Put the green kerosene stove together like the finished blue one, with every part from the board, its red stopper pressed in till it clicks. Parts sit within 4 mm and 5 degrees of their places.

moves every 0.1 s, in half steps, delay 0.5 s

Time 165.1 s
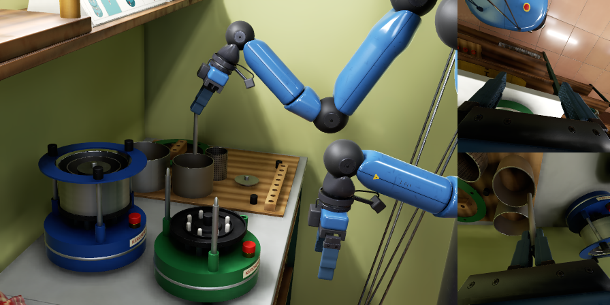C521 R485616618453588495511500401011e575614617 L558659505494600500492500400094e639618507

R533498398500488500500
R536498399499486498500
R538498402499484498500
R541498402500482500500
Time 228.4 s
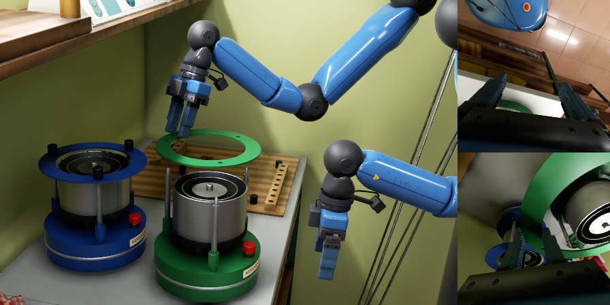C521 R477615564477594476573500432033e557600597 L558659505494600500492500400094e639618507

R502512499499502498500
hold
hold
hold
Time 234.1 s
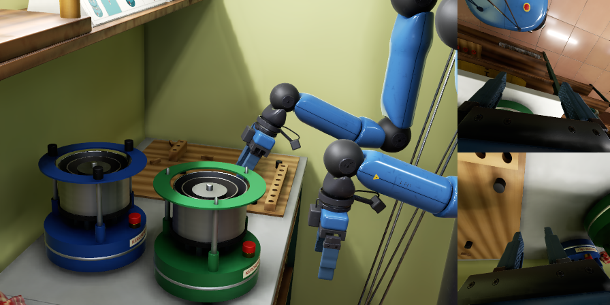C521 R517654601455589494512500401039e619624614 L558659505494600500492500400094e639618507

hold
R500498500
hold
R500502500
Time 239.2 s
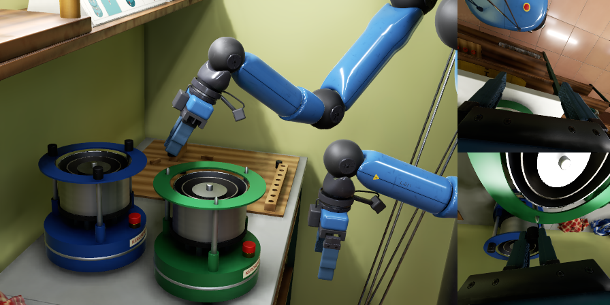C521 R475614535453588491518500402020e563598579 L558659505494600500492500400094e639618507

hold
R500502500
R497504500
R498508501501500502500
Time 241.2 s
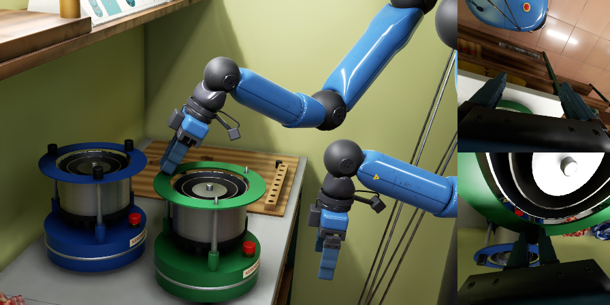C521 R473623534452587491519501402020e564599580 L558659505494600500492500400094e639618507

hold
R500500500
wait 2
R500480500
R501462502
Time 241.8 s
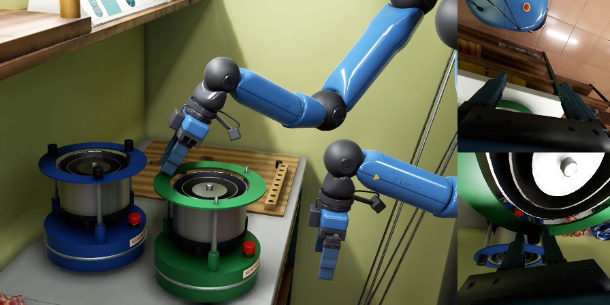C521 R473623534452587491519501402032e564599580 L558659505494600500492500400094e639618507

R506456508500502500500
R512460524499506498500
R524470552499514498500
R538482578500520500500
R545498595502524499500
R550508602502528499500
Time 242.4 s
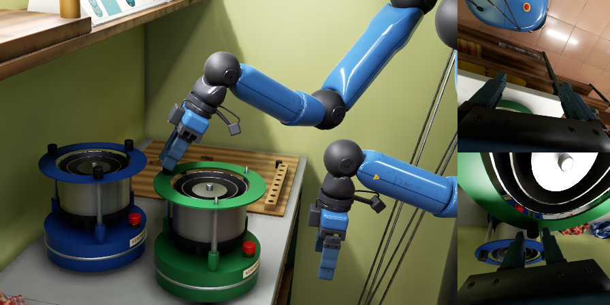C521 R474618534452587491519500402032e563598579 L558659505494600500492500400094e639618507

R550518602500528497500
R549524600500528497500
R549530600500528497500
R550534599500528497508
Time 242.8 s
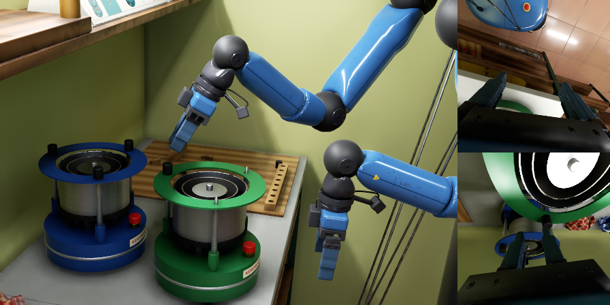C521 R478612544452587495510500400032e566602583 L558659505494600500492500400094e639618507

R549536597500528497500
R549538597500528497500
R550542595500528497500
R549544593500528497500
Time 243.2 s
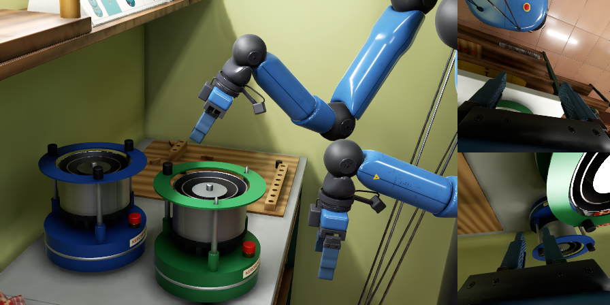C521 R489615566453588505490500401032e574611592 L558659505494600500492500400094e639618507

R549544593500528497500
R550544592499526498500
R549546590499526498500
R547546591500526497500
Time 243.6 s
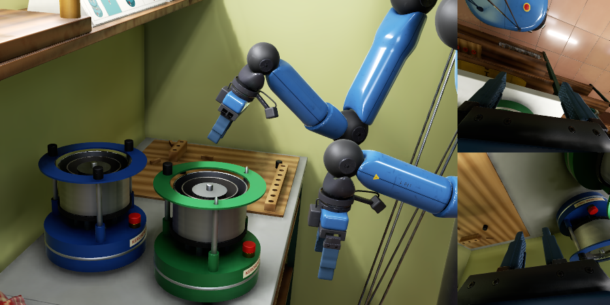C521 R500623588456589514469500405036e586618602 L558659505494600500492500400094e639618507

R547546591500526497500
R548546589499526498500
R549546590499526498500
R549544590500526497500
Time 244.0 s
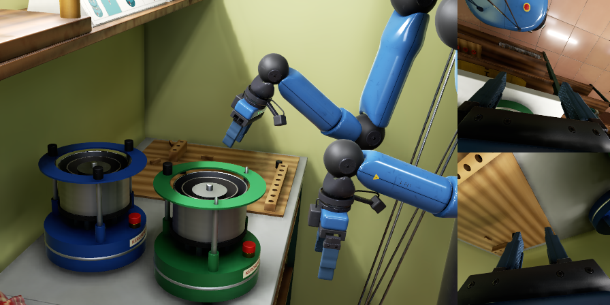C521 R512634611462590522448499415040e603623611 L558659505494600500492500400094e639618507

R549544590500526497500
R549544590500524500500
R549542590500524500500
R550540592499524498500
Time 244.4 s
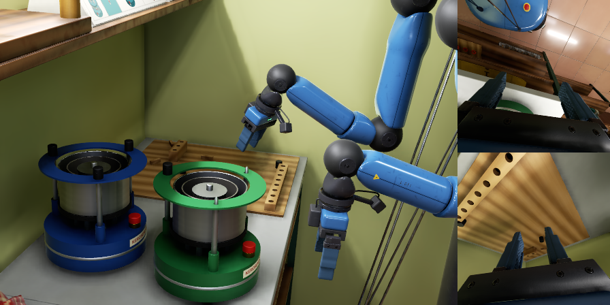C521 R521643628468591527434499425040e612624614 L558659505494600500492500400094e639618507

R550540592499524498500
R549538590500524500500
R546534585500524500500
R540530577500520497500
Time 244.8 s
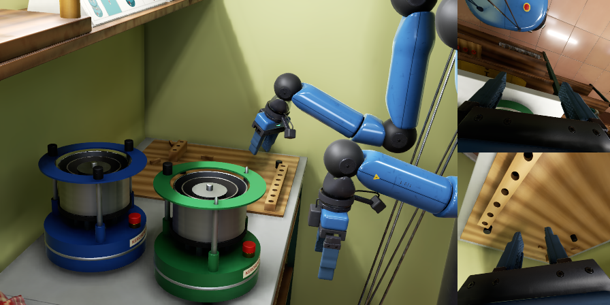C521 R532653648475591532421500439040e621624613 L558659505494600500492500400094e639618507

R529522558500514497500
R517512534502510499500
R506504515
R502500506
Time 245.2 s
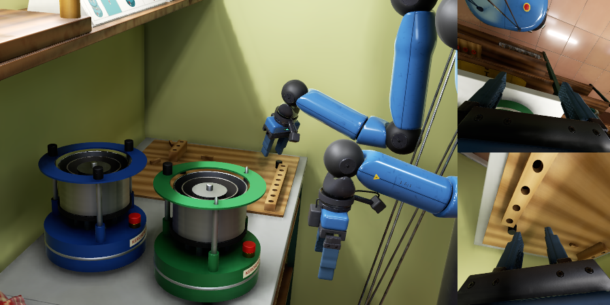C521 R543662668481592535411499454040e623623610 L558659505494600500492500400094e639618507

hold
hold
R499510498
R498522497
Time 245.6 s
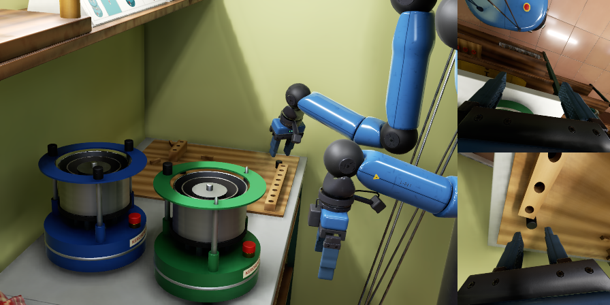C521 R550667681487592536406500465040e620624611 L558659505494600500492500400094e639618507

R499534496
R499538498
R500532500
R500520500
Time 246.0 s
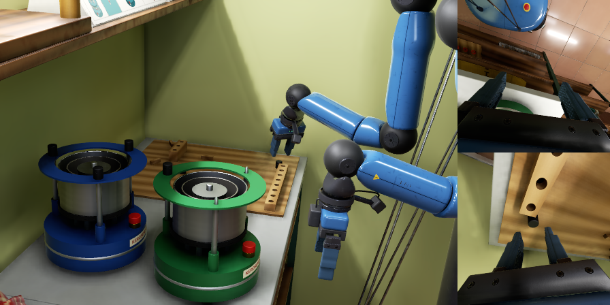C521 R550667682487592537406500466040e620624611 L558659505494600500492500400094e639618507

hold
hold
R500500500498500501460
hold
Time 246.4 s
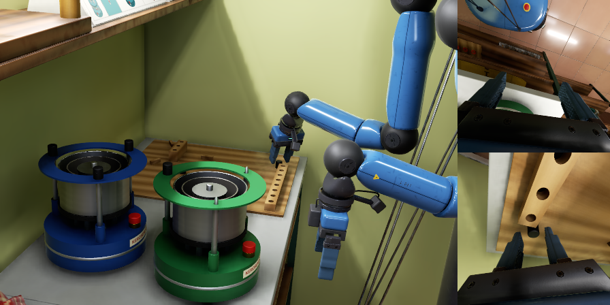C521 R550674681487592537406500466040e620624610 L558659505494600500492500400094e639618507

hold
hold
hold
hold
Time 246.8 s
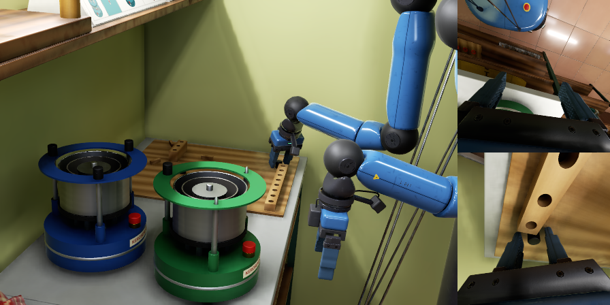C521 R550677681487592537406500466040e621624610 L558659505494600500492500400094e639618507

hold
hold
R500480500
R500460500
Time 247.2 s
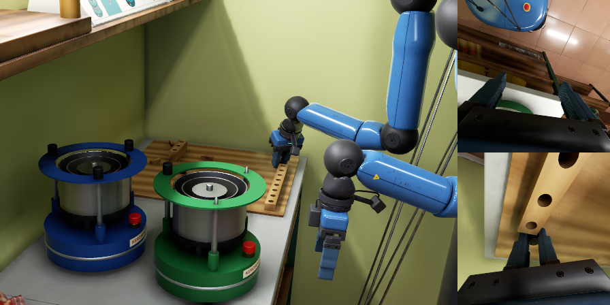C521 R550677681487592536406500466019e620624610 L558659505494600500492500400094e639618507

R502446499
R499432496500498500500
R495416479500488500500
R491406460502476499500
R480412443500470500500
R465422434499468498500
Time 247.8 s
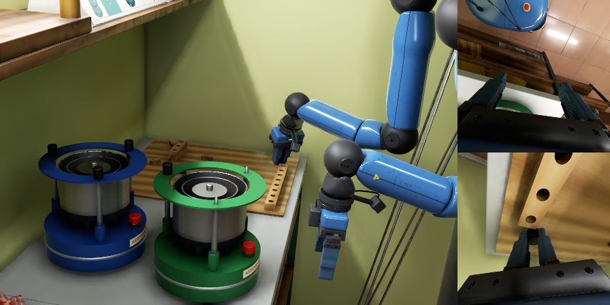C521 R550673681486592536406500466019e620624610 L558659505494600500492500400094e639618507

R454436425499466498500
R447452418500464500500
R440466412498462501500
R440474408498462501500
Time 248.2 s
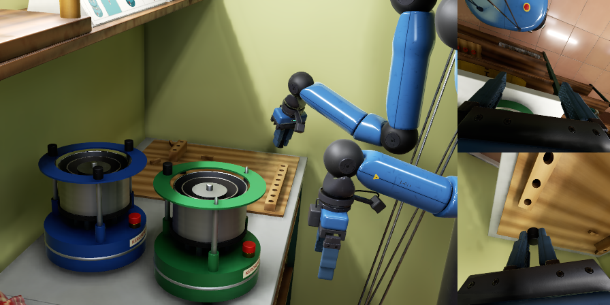C521 R548653675482592535411500455019e621624611 L558659505494600500492500400094e639618507

R440480405500462500500
R442484404500462500500
R445486402497464500500
R446488399497464500500
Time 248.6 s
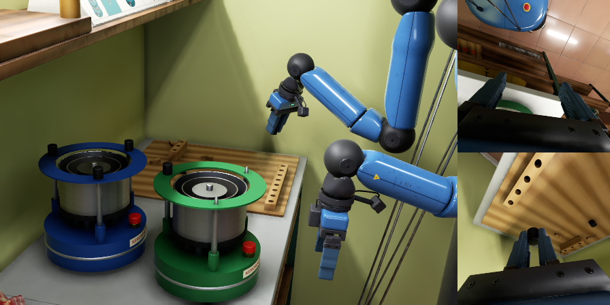C521 R540641661475592531423501436019e619624613 L558659505494600500492500400094e639618507

R447488398498464501500
R449488397498464501500
R453486396500464500500
R456486396500464500500
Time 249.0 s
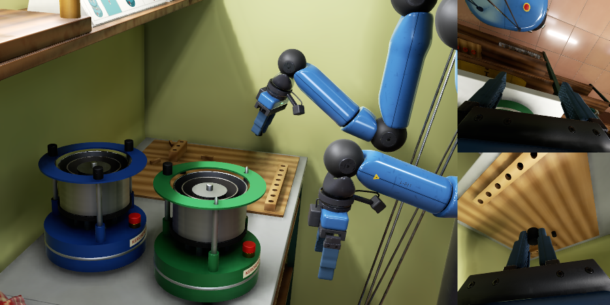C521 R527636640468592523444501417019e613624614 L558659505494600500492500400094e639618507

R458484395498464501500
R461482393498466501500
R465480392499466498500
R469478394499466498500
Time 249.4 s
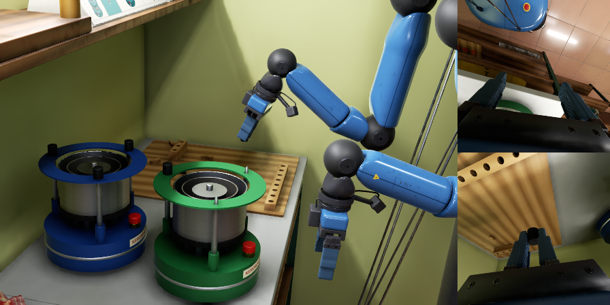C521 R516633618463592513468500405019e605623613 L558659505494600500492500400094e639618507

R472474395498466501500
R475472392498466501500
R481470393498468501500
R484470394500468500500
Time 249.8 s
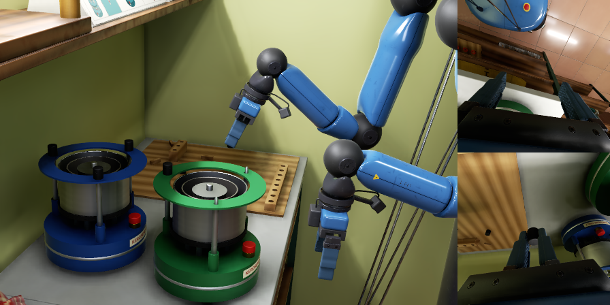C521 R507630596461592503493501400019e594621609 L558659505494600500492500400094e639618507

R485468396500468500500
R488466396498468501500
R492464395498470501500
R495464396500470500500
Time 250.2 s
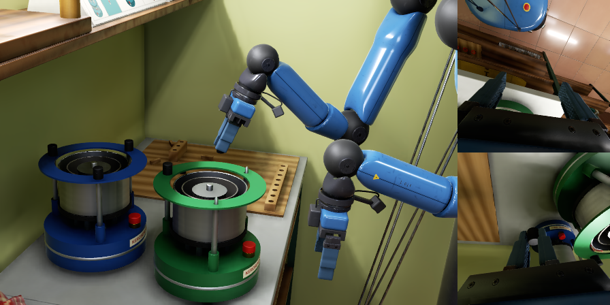C521 R501624572462592493519500402019e584617601 L558659505494600500492500400094e639618507

R499464395500470500500
R502464396497470500500
R505468393497470500500
R509474395500470500500
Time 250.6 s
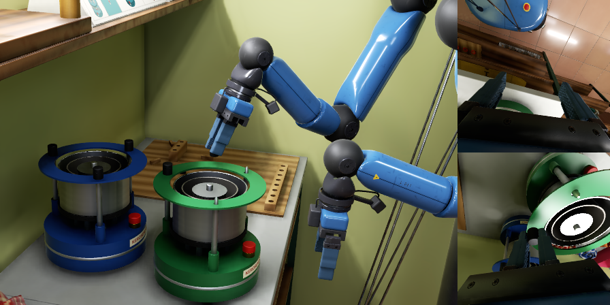C521 R498617546465592483545500411019e573608587 L558659505494600500492500400094e639618507

R512490406500472500500
R514506419498476501500
R511528443498484501500
R507544465498492501500
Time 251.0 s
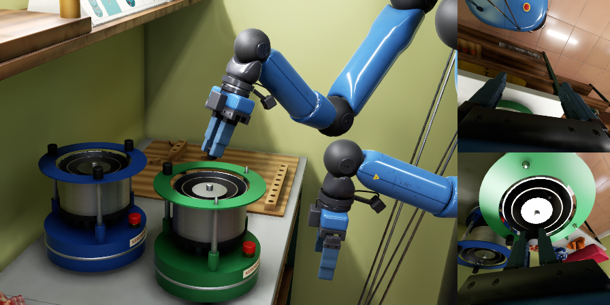C521 R498610526469592476562500421019e568602578 L558659505494600500492500400094e639618507

R504544485498496501500
R500534497
R500518500
hold
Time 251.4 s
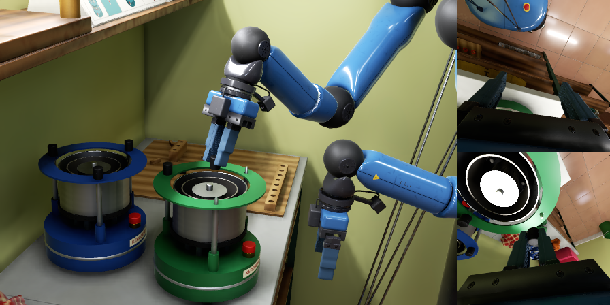C521 R500608505475592471577500436019e566594568 L558659505494600500492500400094e639618507

hold
hold
R500502503
R500506503
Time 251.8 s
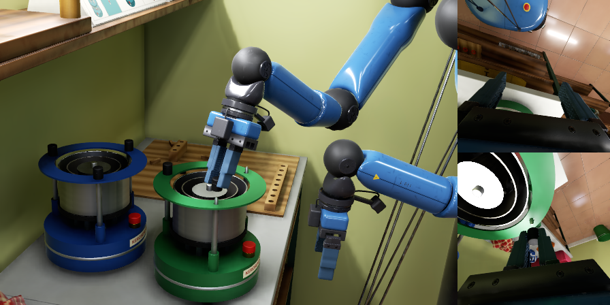C521 R501616500476592469579500439019e568595568 L558659505494600500492500400094e639618507

R500508503
R500508500
R500508500
R500508500
R501508502
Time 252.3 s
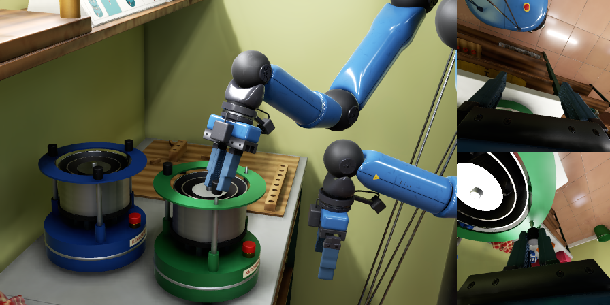C521 R501617500476592469579500439019e568596568 L558659505494600500492500400094e639618507

R501508502
R500508500
R500510500
R500510500
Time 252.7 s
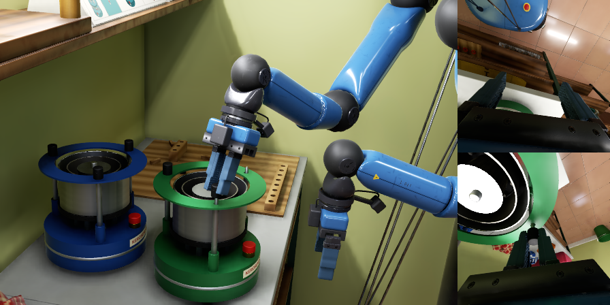C521 R501619500476592469579500439019e569596569 L558659505494600500492500400094e639618507

R500508500
hold
hold
hold
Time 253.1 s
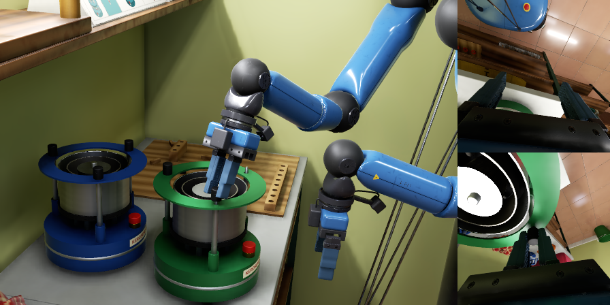C521 R501621500476592469579500439019e569597569 L558659505494600500492500400094e639618507

R501500502500500500513
hold
hold
hold
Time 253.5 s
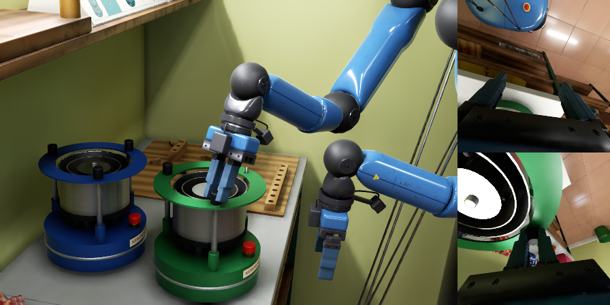C521 R501623500476592469579500439019e569597569 L558659505494600500492500400094e639618507

hold
hold
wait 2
R500482500
R500464500
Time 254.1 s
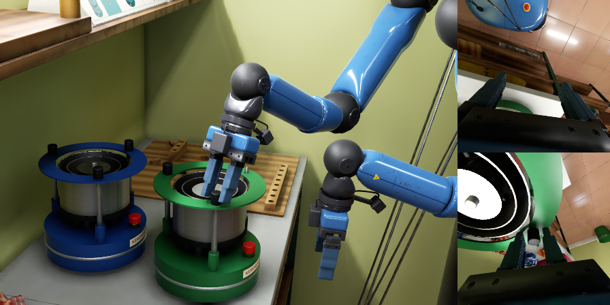C521 R501623500476592469579500439032e570597570 L558659505494600500492500400094e639618507

R500456510
R496458525500504500500
R490466556500508500500
R487476585500512500500
R483490605498516501500
R482500610498518501500
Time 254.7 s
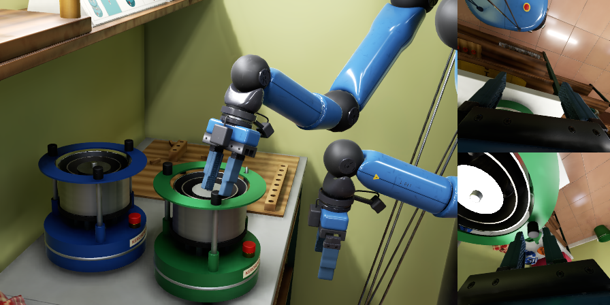C521 R501617501476592469579500439032e568596569 L558659505494600500492500400094e639618507

R484508612500518500500
R484512609500516500500
R483518608498516501500
R483522608500516503508
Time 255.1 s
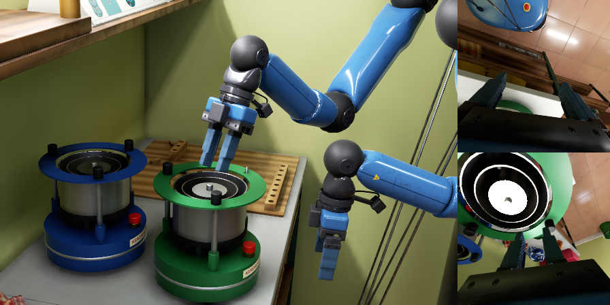C521 R499611514473592470575500434032e568598573 L558659505494600500492500400094e639618507

R485526606500516503500
R485528606500516500500
R486532605500516500500
R485534604500516503500
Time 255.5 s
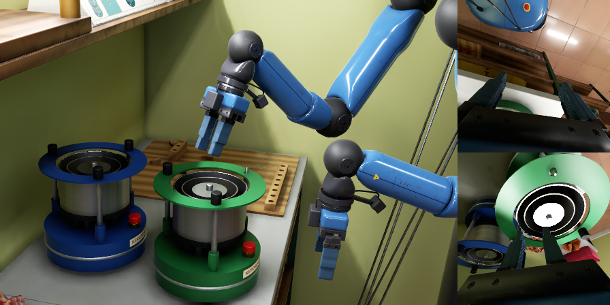C521 R495613539469591473566500425032e569605585 L558659505494600500492500400094e639618507

R484538602500516503500
R484540602500516503500
R484544602500516503500
R486546601501514502500
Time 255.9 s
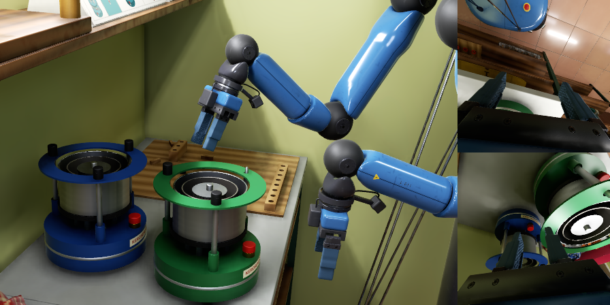C521 R491619562465591476556500417040e573611597 L558659505494600500492500400094e639618507

R484546599501514502500
R483548598500514503500
R483548598500514503500
R483550598500516503500
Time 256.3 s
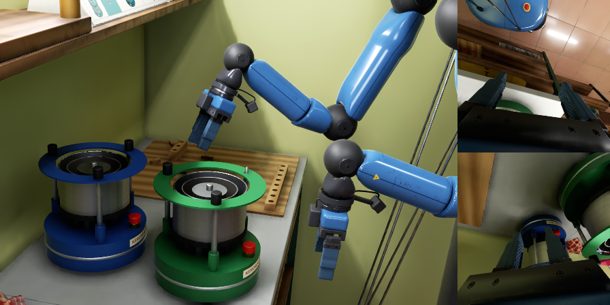C521 R488628585461590479546500411040e578615607 L558659505494600500492500400094e639618507

R483552598500516503500
R482552596501514502500
R482550596501514502500
R482550596501514502500
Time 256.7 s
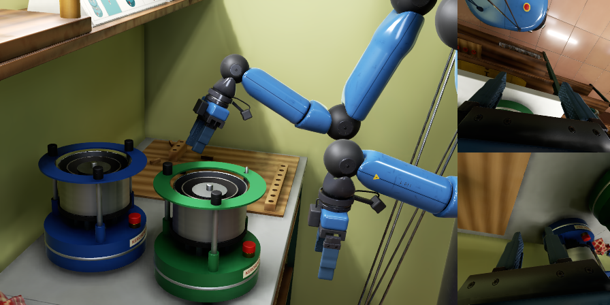C521 R483640610457589484535500406040e583617615 L558659505494600500492500400094e639618507

R480550597501514502500
R479548595500514503500
R482544589500512503500
R483538580501512502500
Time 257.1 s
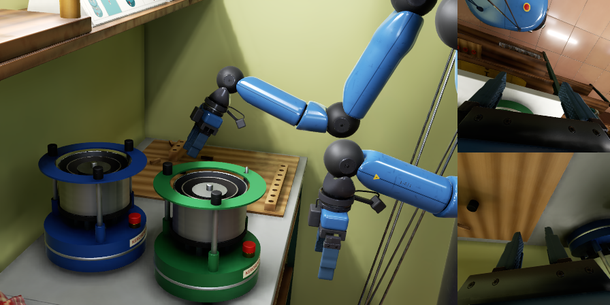C521 R479651631454588488524500403040e582617621 L558659505494600500492500400094e639618507

R487528558501510502500
R493516535
R496506515502502499500
hold
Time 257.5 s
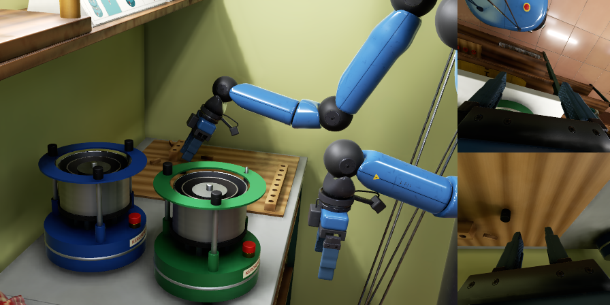C521 R476661649453588492516499401040e579615626 L558659505494600500492500400094e639618507

hold
hold
R498510501
R497522502498500501500
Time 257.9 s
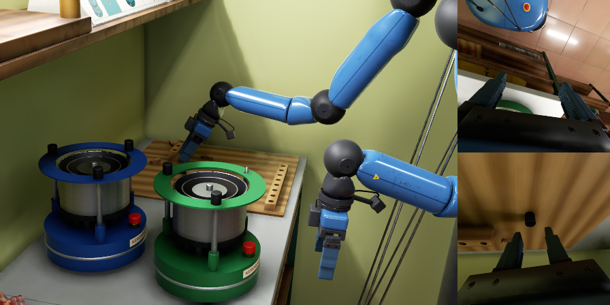C521 R473667661452587495510500401040e575612631 L558659505494600500492500400094e639618507

R498532501
R498538501
R500532500
R502520499
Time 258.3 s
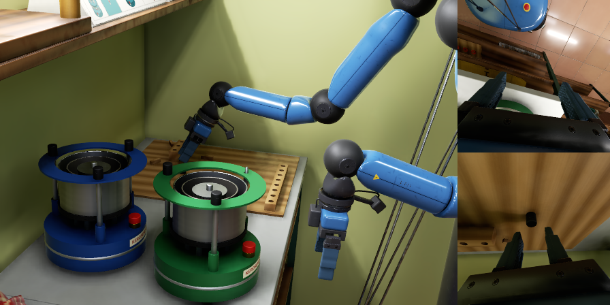C521 R473668661452588495510500400040e575612632 L558659505494600500492500400094e639618507

R502510499
hold
hold
R500498500500502500460
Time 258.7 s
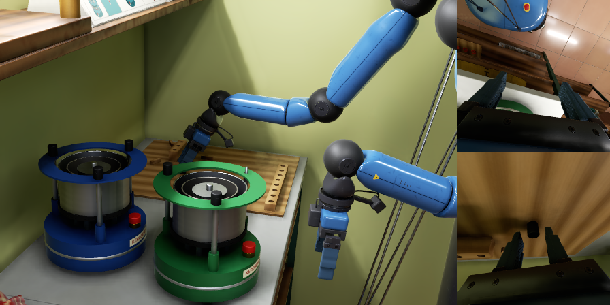C521 R473675661452587495510499401040e574611632 L558659505494600500492500400094e639618507

hold
hold
R500500500
hold
hold
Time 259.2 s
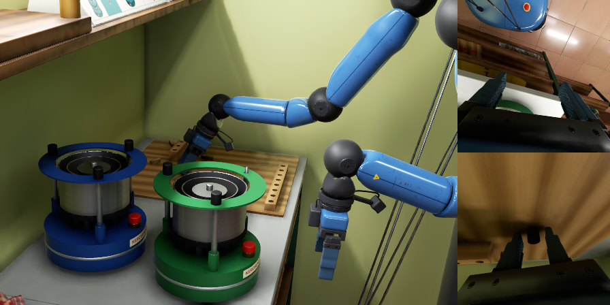C521 R473676661452587495509499400040e573611632 L558659505494600500492500400094e639618507

hold
hold
hold
hold
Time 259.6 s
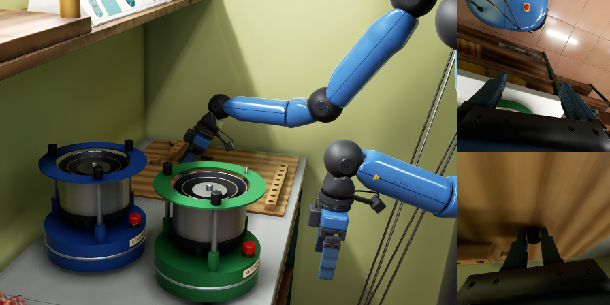C521 R473676661452587495509499400020e573611632 L558659505494600500492500400094e639618507

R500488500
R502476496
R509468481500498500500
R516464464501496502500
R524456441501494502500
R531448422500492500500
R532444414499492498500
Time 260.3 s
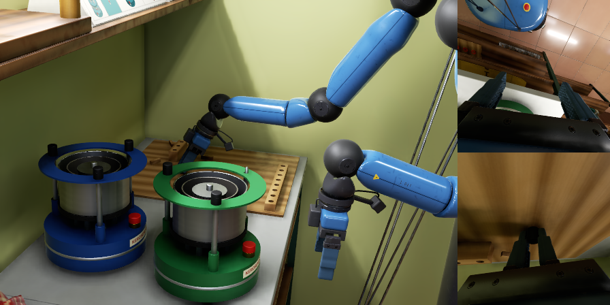C521 R473676661452587495509500400019e573611632 L558659505494600500492500400094e639618507

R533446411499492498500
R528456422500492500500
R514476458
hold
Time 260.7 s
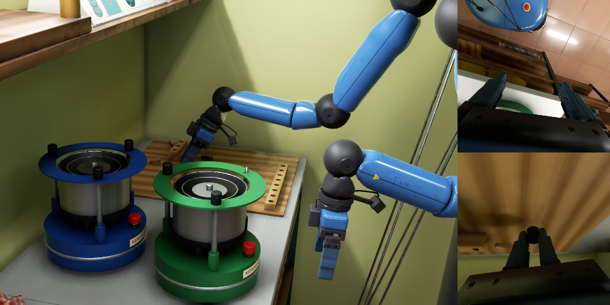C521 R476668653451587494512500401021e579615628 L558659505494600500492500400094e639618507

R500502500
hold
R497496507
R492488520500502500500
